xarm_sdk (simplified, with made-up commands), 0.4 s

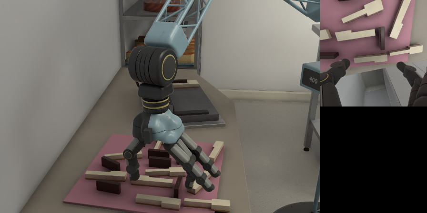R 796 129 85, -5 4 -100, -72 69 6, 117, tips 0 -71 176, 30 125 157, 0 69 178, -30 125 157. Base. Camera 1117 880 610, -36 -85 -39, -92 39 0
arm.set_servo_cartesian([796.4, 128.5, 84.5, 176.5, -0.2, -133.5])
arm.set_gripper_position(651)
arm.move_thumb(0.0, -70.8, 175.9)
arm.move_index(30.3, 124.7, 156.9)
arm.move_middle(0.0, 69.1, 177.9)
arm.move_ring(-30.3, 124.7, 156.9)
base.move(0.0, 0.0, 0.0)

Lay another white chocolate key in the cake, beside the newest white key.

arm.set_servo_cartesian([802.8, 138.3, 76.7, 176.8, 0.5, -128.7])
arm.set_gripper_position(652)
arm.move_thumb(0.0, -71.3, 175.6)
arm.move_index(30.3, 124.6, 157.0)
arm.move_middle(0.0, 68.8, 178.0)
arm.move_ring(-30.3, 124.6, 156.9)
